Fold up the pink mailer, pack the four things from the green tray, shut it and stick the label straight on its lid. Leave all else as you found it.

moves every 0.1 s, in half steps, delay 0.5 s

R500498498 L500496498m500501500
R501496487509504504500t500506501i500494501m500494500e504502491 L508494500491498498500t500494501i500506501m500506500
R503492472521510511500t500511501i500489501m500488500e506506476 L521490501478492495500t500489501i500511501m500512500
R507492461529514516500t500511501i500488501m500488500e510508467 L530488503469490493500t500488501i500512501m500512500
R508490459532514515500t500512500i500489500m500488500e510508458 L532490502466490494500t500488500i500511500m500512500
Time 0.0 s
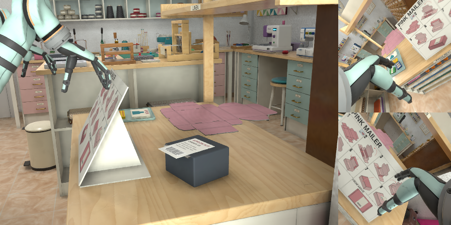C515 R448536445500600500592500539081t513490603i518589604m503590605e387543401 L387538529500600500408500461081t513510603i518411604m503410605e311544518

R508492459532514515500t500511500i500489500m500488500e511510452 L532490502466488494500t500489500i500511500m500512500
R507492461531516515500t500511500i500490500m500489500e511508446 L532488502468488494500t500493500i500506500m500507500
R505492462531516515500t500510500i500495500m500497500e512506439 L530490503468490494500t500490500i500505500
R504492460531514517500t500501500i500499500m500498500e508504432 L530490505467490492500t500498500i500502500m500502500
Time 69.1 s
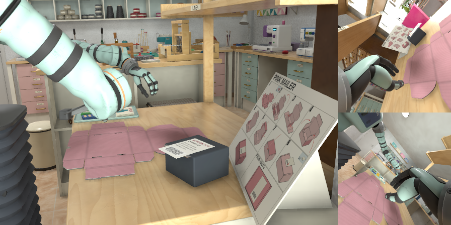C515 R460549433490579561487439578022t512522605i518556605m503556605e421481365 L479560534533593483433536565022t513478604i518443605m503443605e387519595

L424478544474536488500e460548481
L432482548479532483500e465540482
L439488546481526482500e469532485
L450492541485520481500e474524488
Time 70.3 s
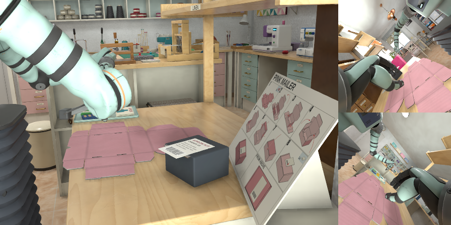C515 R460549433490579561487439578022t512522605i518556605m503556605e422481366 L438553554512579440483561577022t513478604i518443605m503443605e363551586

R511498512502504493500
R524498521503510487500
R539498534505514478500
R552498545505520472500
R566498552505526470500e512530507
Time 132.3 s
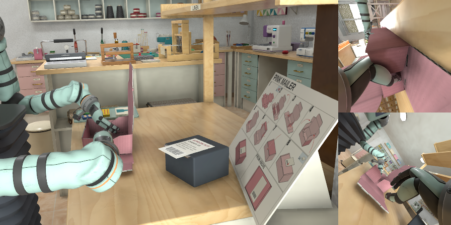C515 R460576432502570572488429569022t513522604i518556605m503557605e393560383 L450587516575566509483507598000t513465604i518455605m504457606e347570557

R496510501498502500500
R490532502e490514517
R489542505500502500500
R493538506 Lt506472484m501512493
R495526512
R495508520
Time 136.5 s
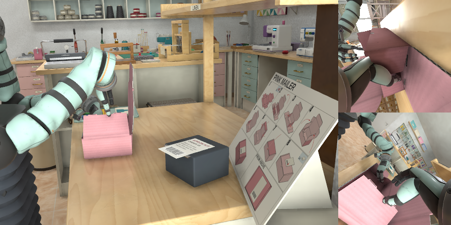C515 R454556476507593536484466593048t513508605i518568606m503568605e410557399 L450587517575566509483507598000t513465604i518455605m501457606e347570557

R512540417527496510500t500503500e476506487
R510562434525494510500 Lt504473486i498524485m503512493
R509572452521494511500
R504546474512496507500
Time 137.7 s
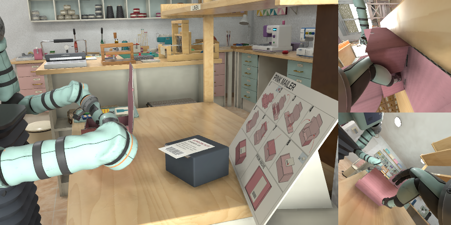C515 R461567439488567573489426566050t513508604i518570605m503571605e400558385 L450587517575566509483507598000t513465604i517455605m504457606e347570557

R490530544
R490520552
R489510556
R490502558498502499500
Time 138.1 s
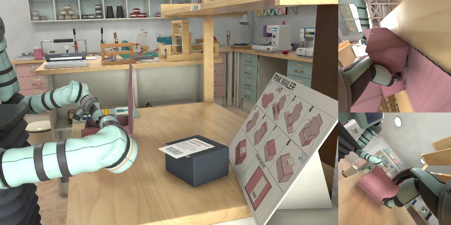C515 R460570441488567573489426566050t513508604i518570605m503571605e400558386 L450587517575566509483507598000t513465604i517455605m504457606e347570557

R490498558495504497500
R488494552490506492500
R488490544484510487500e478518526
R489488540479512483500
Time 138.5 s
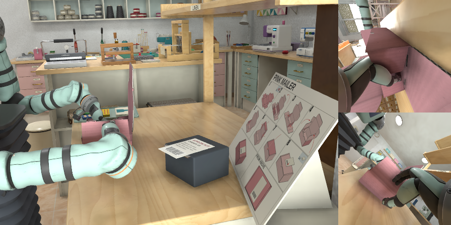C515 R458576452488567573489426566050t513508604i518570605m503571605e398562393 L450587517575566509483507598000t513465604i517455605m504457606e347570557

R490492535477512481500i500501500
R493498529475510482500
R494500524473508482500i500501501
R494502518471508482500
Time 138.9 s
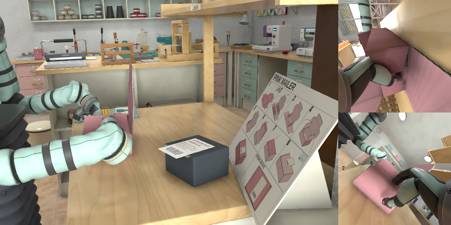C515 R456576463493571570488430571049t513508604i518569605m503570605e396565399 L450587516575566509483507598000t513465604i517455605m504457606e347570557

R493506514471506482500
R494508510471506482500i501498500
R496508509473506484500
R497504505484502492500
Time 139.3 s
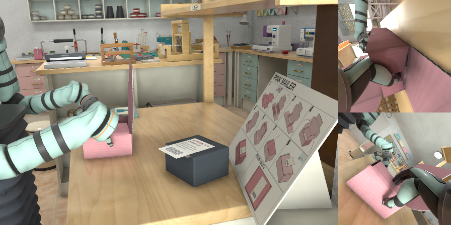C515 R455575470510583555486446583051t513508604i517571605m503571605e391568403 L450587517575566509483507598000t513465604i517455605m504457606e347570557

hold
hold
R498506500493500498500t500504501i500501500m500497500e498502509
R498514500487500497500t500506501m500495500
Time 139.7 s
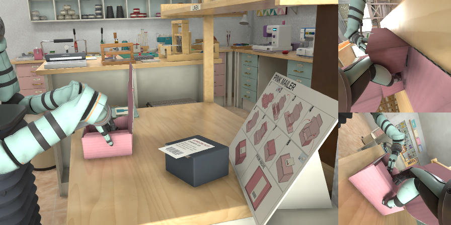C515 R455577472524590535485468593051t513508604i518571606m503571605e390568404 L450587517575566509483507598000t513465604i517455605m504457606e347570557

R500518500487500497500t500505500m500495500
R500518498487500499500t500504500m500498500
R499516496489500499500t500506499i500496500m500498500
R501514496489500499500
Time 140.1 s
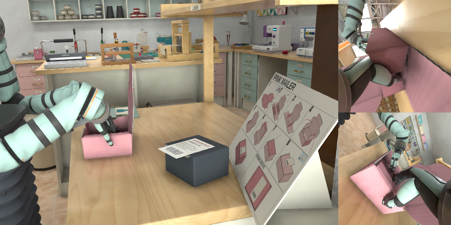C515 R455578472526592530484473595050t513508604i518571606m503571605e391568404 L450587517575566509483507598000t513465604i517455605m504457606e347570557

R501512496492500500500
R499510496496500499500t500505499i500495499m501496499
R500508494498500499500m501495499
R500506494t500504500i500496500
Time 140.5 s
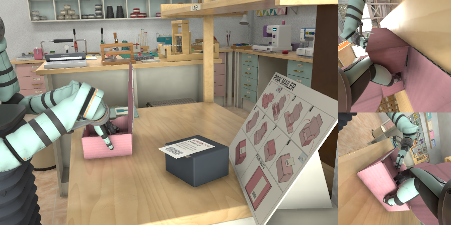C515 R455582472528594521484483597044t513513605i518572606m503567605e391568405 L450587517575566509483507598000t513465604i517455605m504457606e347570557

R500504494502500500500i500497500m500496500
R500502492504500501500t500504500i500496500m500496500
R500502492507500502500t500505499i500495500m500495500
R500500492511500501500t500506499i500494500
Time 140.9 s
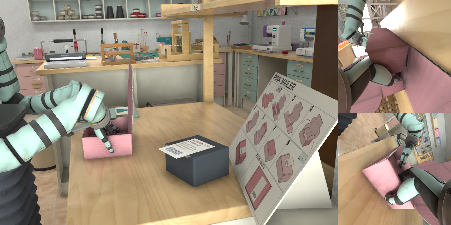C515 R455585471529594517484488598036t513518604i518567605m503565605e391568405 L450587517575566509483507598000t513465604i517455605m504457606e347570557

R500498490515500502500t500507499i500494499m500494499
R501496489517500502500t501507499i500493499m500494499
R502496491517500502500t501508498i500493498m500493498e486504503
R500498494515502502500t500508498i499492499m500492499
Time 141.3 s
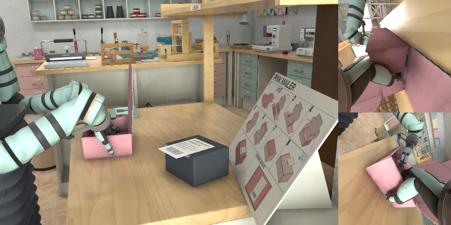C515 R455586470528594519484486598029t513522604i518564605m504562605e390569404 L450587517575566509483507598000t513465604i517455605m504457606e347570557

R499498496515500502500t500509497i499492498m500492498
R499496496515500502500t501510497i499491498m500491497
R499496496515500502500t502513496i500491498m500491497
R501496496515500501500t502513496i500490498m500490497
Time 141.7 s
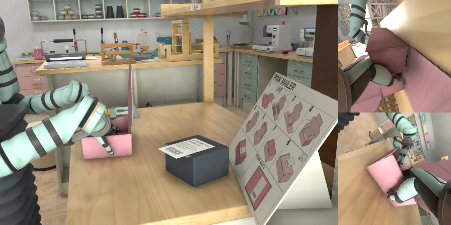C515 R455586468527592529484474595021t513526603i518560605m504560605e388569403 L450587516575566509483507598000t513465604i517456605m504457606e347570557

R501496496510502500500t502514495i500489497m500490496
R500496498504502501500t502515495m500489496
hold
Rt503516494i499487496m500488495
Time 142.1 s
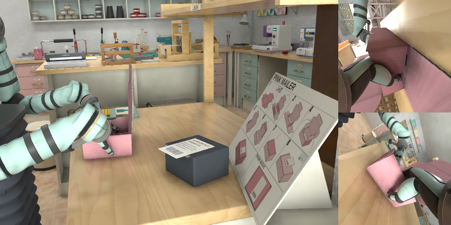C515 R455586468525589539485463592019t513527603i517559605m504559606e385570403 L450587516575566509483507598000t513465604i517456605m504457606e347570557

R500496498502500500500
R500496498506500500500t503518493i499486496m500487495
R500496498511500501500
R500496498t503520492i499485495
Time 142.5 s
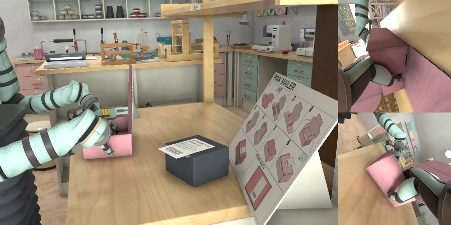C515 R455586467524586544486458590019t512528603i518559605m503559606e384570404 L450587516575566509483507598000t513466604i517456605m504457606e347570557

R500498498504500501500
Rt504521491m501488495
R498496500t504522490i500487496
Rt504523490
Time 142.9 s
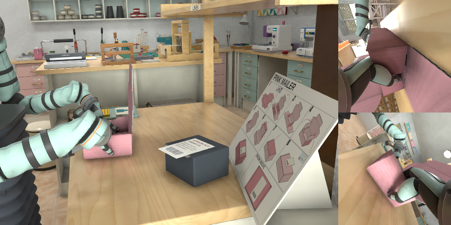C515 R455586467524585546486456589017t512528603i518557605m503558606e384570404 L450587516575566509483507598000t513466604i517456605m504457606e347570557

Rt504524489i500486495m500488494
Rt504518493i499491497m500490496
Rt504517493m500491496
R498496499508500500500 Lt505473486i498523486
